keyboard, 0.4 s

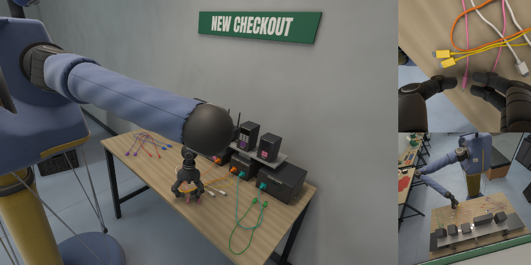R -10 761 799, 0 100 0, 99 0 10, 25, tips 0 -25 159, 15 22 160, -15 22 160. Base. Camera 787, 3 45 89, 100 -6 0

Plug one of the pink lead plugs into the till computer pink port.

> a2 f16 w12 q1 x16 thumb 0 9 -5 index 0 -7 -4 middle 0 -7 -4
